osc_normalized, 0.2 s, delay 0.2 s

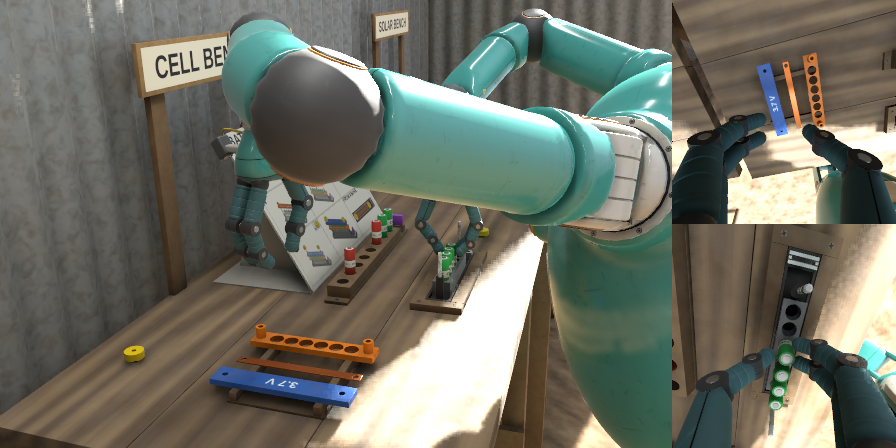R 368 -78 916, -1 -2 -100, -86 -51 2, 18, tips 0 -19 145, 12 17 146, -12 16 146. L 384 336 1042, 0 0 -100, -1 -100 0, 39, tips 0 29 146, 12 -27 146, -12 -27 146. Base. Camera -141 905 1322, 58 -76 -31, -80 -59 -4

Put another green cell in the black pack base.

[0.000, 0.000, 0.013, 0.000, 0.000, 0.000, 0.59, 0.000, 0.000, 0.000, 0.000, 0.000, 0.000, 0.000, 0.000, 0.000, 0.000, 0.000, 0.000, 0.000, 0.000, 0.000, 0.38, 0.000, 0.000, 0.000, 0.000, 0.000, 0.000, 0.000, 0.000, 0.000, 0.000, 0.000, 0.000]
